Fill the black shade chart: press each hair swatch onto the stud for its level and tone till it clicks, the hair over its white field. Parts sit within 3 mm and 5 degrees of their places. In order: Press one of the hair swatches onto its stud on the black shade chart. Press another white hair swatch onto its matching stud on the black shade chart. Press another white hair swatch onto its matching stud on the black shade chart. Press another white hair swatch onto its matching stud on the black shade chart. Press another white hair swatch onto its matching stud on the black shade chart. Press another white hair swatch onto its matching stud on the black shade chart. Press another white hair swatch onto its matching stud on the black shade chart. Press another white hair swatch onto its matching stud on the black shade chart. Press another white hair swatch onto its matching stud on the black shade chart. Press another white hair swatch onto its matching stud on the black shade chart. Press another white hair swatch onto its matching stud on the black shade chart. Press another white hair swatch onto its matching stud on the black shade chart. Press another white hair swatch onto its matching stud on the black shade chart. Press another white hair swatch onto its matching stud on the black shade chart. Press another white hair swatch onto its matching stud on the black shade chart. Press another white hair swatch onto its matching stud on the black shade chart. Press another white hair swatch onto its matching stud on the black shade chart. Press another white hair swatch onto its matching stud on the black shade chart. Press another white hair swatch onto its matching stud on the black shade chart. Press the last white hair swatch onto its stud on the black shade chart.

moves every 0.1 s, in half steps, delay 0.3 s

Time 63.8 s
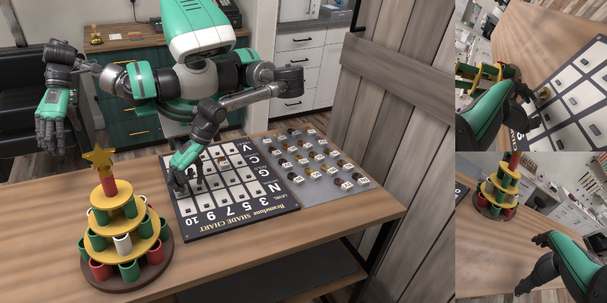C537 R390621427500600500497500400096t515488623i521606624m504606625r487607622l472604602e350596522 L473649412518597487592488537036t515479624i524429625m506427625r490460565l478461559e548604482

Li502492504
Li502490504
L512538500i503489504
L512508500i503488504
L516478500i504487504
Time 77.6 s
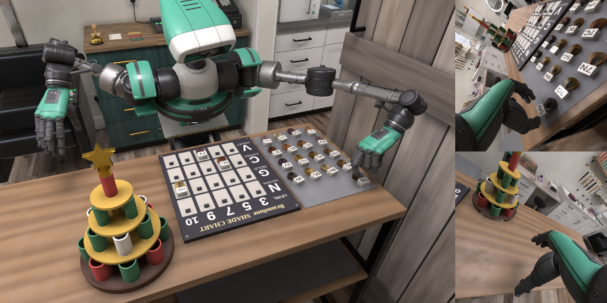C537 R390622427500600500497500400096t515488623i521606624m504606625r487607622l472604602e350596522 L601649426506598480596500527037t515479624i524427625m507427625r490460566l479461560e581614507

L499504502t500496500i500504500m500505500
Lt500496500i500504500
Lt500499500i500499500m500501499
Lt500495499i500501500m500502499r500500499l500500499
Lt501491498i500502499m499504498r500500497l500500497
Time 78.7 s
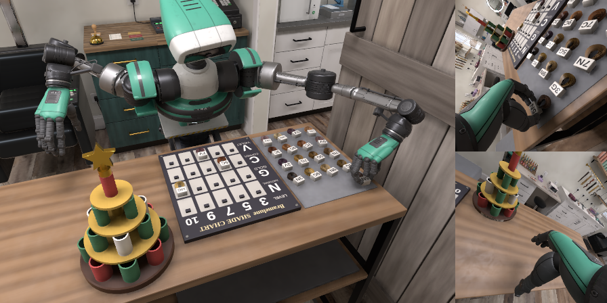C537 R391622427500600500497500400096t515488623i521606624m504606625r487607622l472604602e350596522 L601653425505598480596501527024t515473624i524433625m506434625r490460563l479461557e582618507

L397480482500498500500e514492524
L389486480e507494516
L388488482499498502500r499499498l500499498e503496506
L388492482e498496499
L389492480499498502500
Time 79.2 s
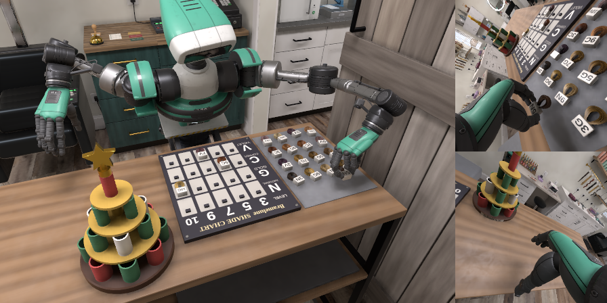C537 R390622427500600500497500400096t515488623i521606624m504606625r487607622l472604602e350596522 L581646422506598481596500529024t515473624i523433625m507435625r491460558l479460553e585615513

L387494479500498500500
L386496481500498500500m499505499r500498499l500499499
L386498481499498502500e481488473
L388500482499498502500
L390502483499498502500
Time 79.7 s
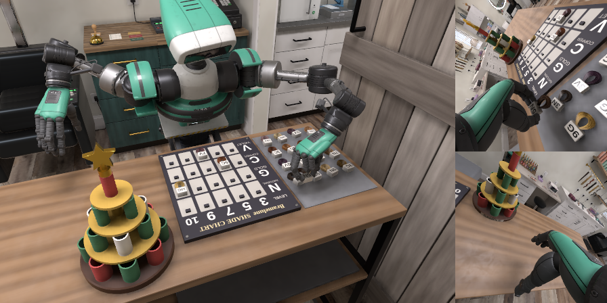C537 R390622427500600500497500400096t515488623i521606624m504606625r487607622l472604602e350596522 L552644417506598481595500531024t515473624i523433625m507435625r490459557l479459551e584614511

L391510481500498500500
L400512482500498500500e468490463
L410516485499498502500e469490466
L434520490499498502500
L457522494
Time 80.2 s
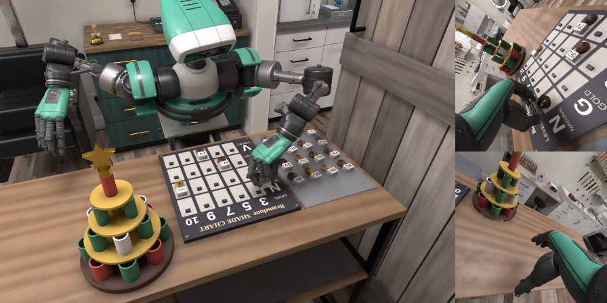C537 R390622427500600500497500400096t515488623i521606624m504606625r487607622l472604602e350596522 L522645412507598482595500533024t515473624i523433625m506435626r490457556l478458551e577612502

L480516498
hold
hold
hold
hold
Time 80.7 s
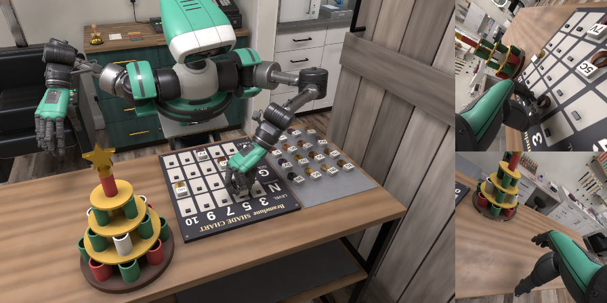C537 R390622427500600500497500400096t515488623i521606624m504606625r487607622l472604602e350596522 L510650410506598481594500534024t515473624i523433625m506435626r490457556l478458551e571611496

L500502500500506500500t499490498m500506498
L498504499500510500500t499486496i500506499m500507497
L499506495500508500500m500508497
L498508492t500486496i500506499
L499512497
L502514501t501486496
hold
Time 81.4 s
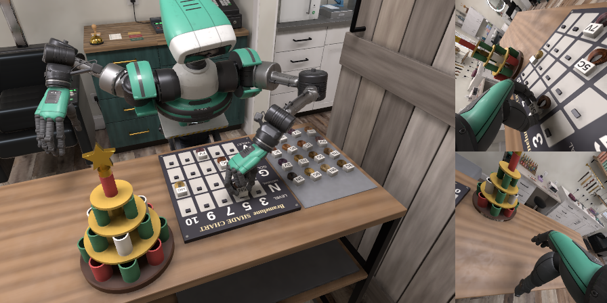C537 R390622427500600500497500400096t515488623i521606624m504606625r487607622l472604602e350596522 L509651409505598481596501529023t514473624i524434625m506435626r490457556l478458551e571613495

hold
hold
Lt501489498i499504499m500506498
Lt500496499i500501499m500502499
L500500500t500501500i500499500m500499500
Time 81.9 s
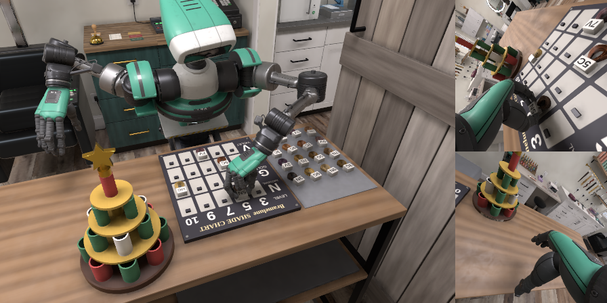C537 R390622427500600500497500400096t515488623i521606624m504606625r487607622l472604602e350596522 L509653409505598481596501529023t514473624i524434625m506435626r490457556l478458551e571614495

Lt500501500m500499500
L500498500t500502500i500498500m500498500
L500494500t500502500i500497500m500497500
L499482502500500496500t500505500i500495500m500493500r500501501l500501501
L502472501502498489500t501504500m500495500r500503503
L518472501504498486500i500497500r500502506l500501504
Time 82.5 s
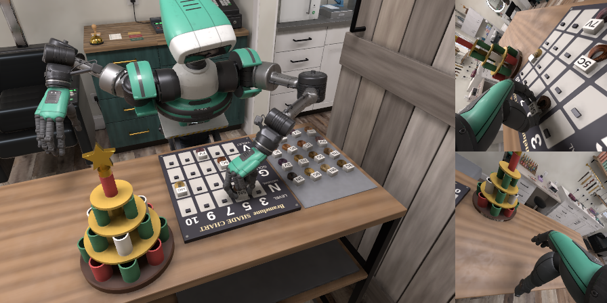C537 R390622427500600500497500400096t515488623i521606624m504606625r487607622l472604602e350596522 L509653409505598481596501529027t514475624i524433625m507433626r490457556l478458551e570614495

L532482500506500485500r500501504l501501504
L532496500505500487500r500500503l501501506e494482499
L521506500503500490500r500500502
L509512501r500500502l500500503
L503518499r500500502l500500502
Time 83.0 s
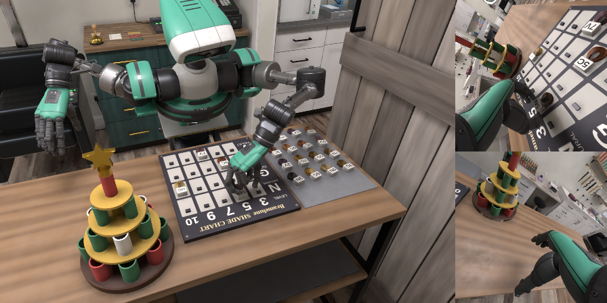C537 R390622427500600500497500400096t515488623i521606624m504606625r487607622l472604602e350596522 L513648409514598484595491529037t514479624i524427625m507427626r490460561l478460554e569609494

L502532501r500500502
L503548499r500500502
L505548499i501496502r500500502
hold
L512544500i502491504
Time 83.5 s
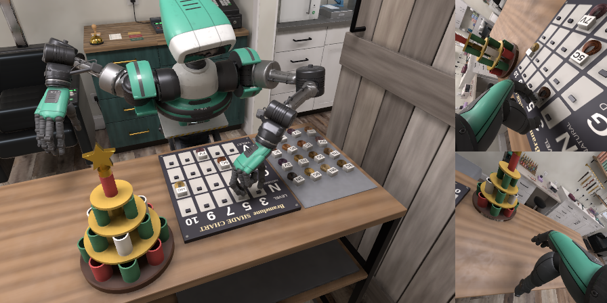C537 R390621427500600500497500400096t515488623i521606624m504606625r487607622l472604602e350596523 L515649409517597484595488529035t514479624i523430624m507427626r490460564l478461559e569609494

Li503489504m500499500
L513538501i503488504
L512508500i503486504
L515478502i504486504e495476501
L529462510502496497500i504488503
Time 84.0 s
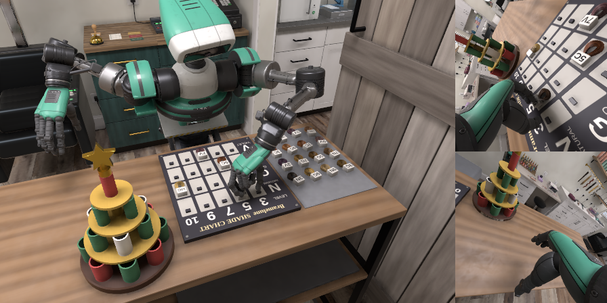C537 R390622427500600500497500400096t515488623i521606624m504606625r487607622l472604602e350596522 L514650409515597483595490530033t514479624i522434623m506428625r490460566l478461559e569610494

L548454525499492502500i501496501
L568466539497488505500i498505499
L583484543499486506500i498508498
L591498543498484508500i498507498e556512571
L591504543498484508500e550512573
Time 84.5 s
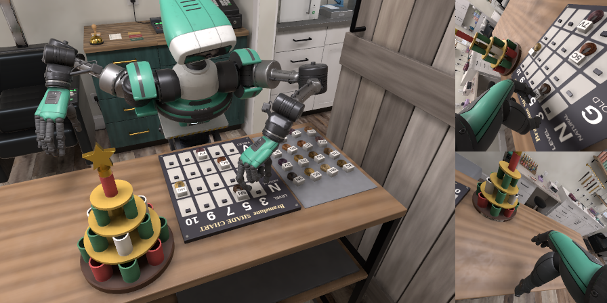C537 R390622426500600500497500400096t515488623i521606624m504606625r487607622l472604602e350596522 L521644411517598485594489532041t514479624i526419628m506427625r490460566l478461559e572607497

L586508543498484508500e544518572
L577514539498486508500e535518564
L558522531499488506500
L539524520500490504500
L520520509501494503500
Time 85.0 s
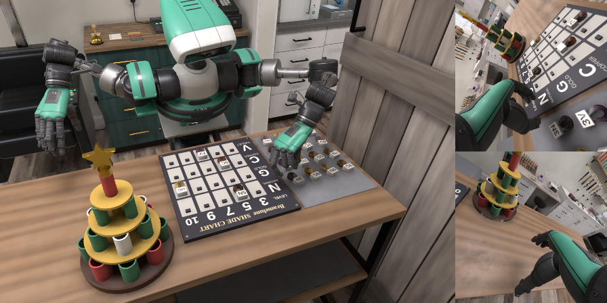C537 R390621427500600500497500400096t515488623i521606624m504606625r487607622l472604602e350596522 L544643423512598484589496545037t514479624i523427625m506427625r490460566l478461559e586610516

hold
hold
hold
L500522500
L501542498502500501500t501498500i500502500m500503500
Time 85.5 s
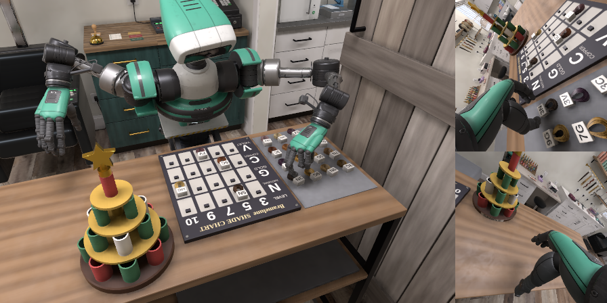C537 R390621427500600500497500400096t515488623i521606624m504606625r487607622l472604602e350596522 L553647427509598484586500552037t514479624i523427625m506427625r490460566l478461559e589613524

L501546498t501493500i500505500m500505500
L500532500t500496500m500505500
L499518502t500496500i500505500m500505500
Lt500497500i500505500m500505500
hold
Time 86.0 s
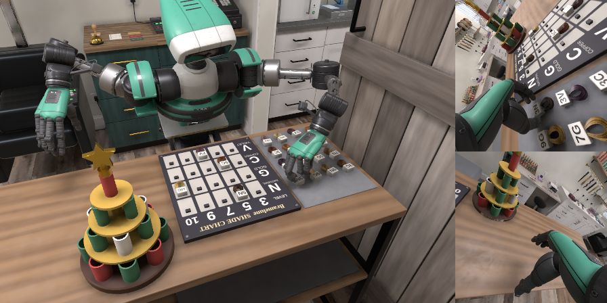C537 R390622427500600500497500400096t515488623i521606624m504606625r487607622l472604602e350596522 L553654427509599485586500552033t515478624i523429625m506429625r490460566l478461559e590616524

Lt500499500i500501500m500501500
Lt500494498i500502499m500502498r500500499l500500499
Lt501491498i500503499m500503498r500500497l501500497
L502498501
L502482501i499504499m500505499r500500497
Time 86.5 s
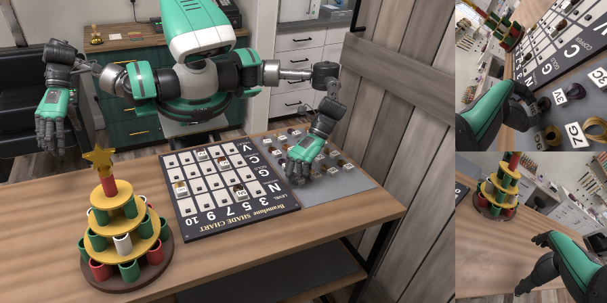C537 R390622427500600500497500400096t515488623i521606624m504606625r487607622l472604602e350596522 L553656427509598485586500552026t515475625i524434626m506434626r490460566l478461559e590617525

L498466499r500500497l501500498
L481458493500504500500l500500498e493482484
L461458484500508500500r500500497l500500498e486476471
L440464477500510500500t500492498r500500497l500500498
L425474471500512500500
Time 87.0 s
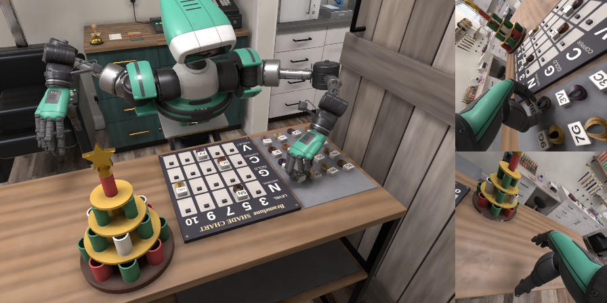C537 R390621427500600500497500400096t515488623i521606624m504606625r487607622l472604602e350596522 L552651427509599485586500551024t515473624i523434625m507434625r490460561l479460556e590616524

L417486468500512500500r500499498l500499498
L417494468500512500500e467490444
L423506470500512500500e468492452
L434516474500512500500r499499499l500499499e471500458
L454526483497510501500e483508474
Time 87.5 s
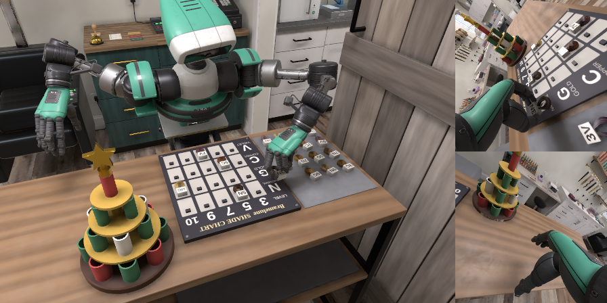C537 R390622427500600500497500400096t515488623i521606624m504606625r487607622l472604602e350596522 L534645420507599485591500542024t515473624i523434625m507435625r490460558l479460553e584611513

L475528490497508501500
L492518498r500499499l500499499
L499506502500502500500
hold
L500498500
